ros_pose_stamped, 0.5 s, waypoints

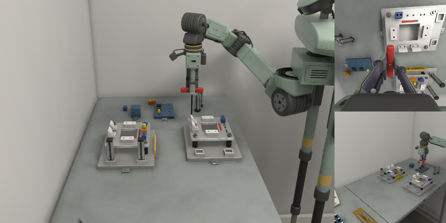R 595 23 174, 1 0 -100, -9 100 0, 14. Base. Camera 527 1350 669, 11 -91 -40, -99 -12 -1
pose: {position: {x: 0.5951, y: 0.0228, z: 0.1744}, orientation: {x: -0.043, y: 0.999, z: -0.001, w: 0.003}}
gripper: {position: 0.0144}
base: {forward: 0.0000, left: 0.0000, turn_left: 0.000}

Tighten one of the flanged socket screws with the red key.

pose: {position: {x: 0.5943, y: 0.0228, z: 0.1744}, orientation: {x: -0.538, y: 0.843, z: -0.003, w: 0.001}}
gripper: {position: 0.0001}
base: {forward: 0.0000, left: 0.0002, turn_left: 0.000}
